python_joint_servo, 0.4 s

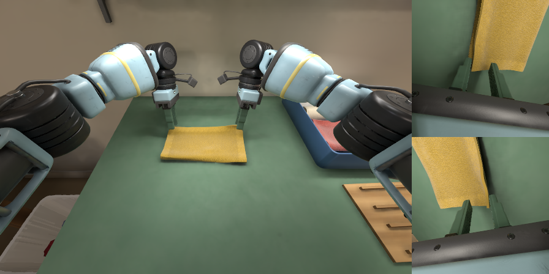R joints 119 13 -80 50 98 -104 -45, 610 -115 54, -31 12 -94, 94 -8 -32, 31. L joints 121 8 -87 41 100 -105 -59, 618 117 46, -34 -6 -94, -94 7 33, 31. Torso joints 316. Base. Head 0 48. Camera 221 0 415, 67 0 -74, 0 -100 0
right.servo_j([2.077, 0.225, -1.399, 0.866, 1.714, -1.823, -0.793])
right.gripper.move(0.031)
left.servo_j([2.115, 0.142, -1.512, 0.711, 1.753, -1.833, -1.033])
left.gripper.move(0.031)
torso.move(0.316)
base.move(0.000, 0.000, 0.000)
head.move(0.000, 0.837)

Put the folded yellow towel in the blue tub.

right.servo_j([2.100, 0.230, -1.412, 0.917, 1.659, -1.784, -0.769])
right.gripper.move(0.036)
left.servo_j([2.136, 0.162, -1.517, 0.789, 1.711, -1.782, -0.994])
left.gripper.move(0.036)
